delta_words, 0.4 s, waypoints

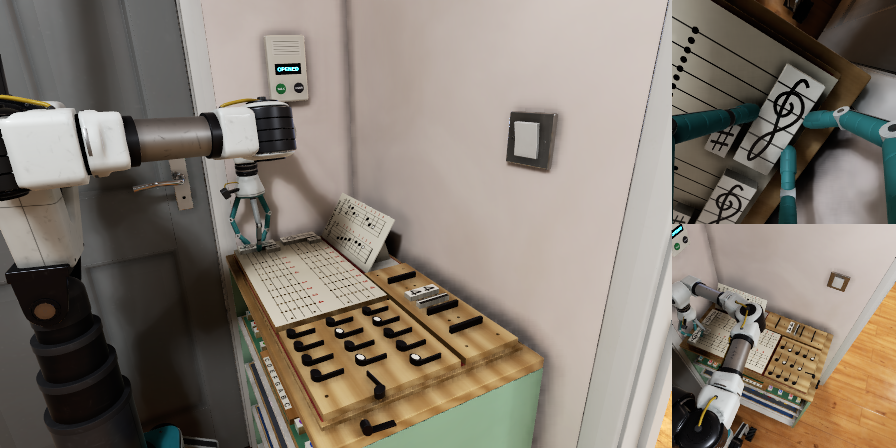R -251 428 1055, 0 100 0, -42 0 91, 40, tips 0 -31 200, 18 16 198, -18 16 198. Base. Camera 1249, -2 34 94, 100 5 0

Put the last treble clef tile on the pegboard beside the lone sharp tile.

R down 1 tipaway 0 open 6t500497500i503502500m497502500 B500500500
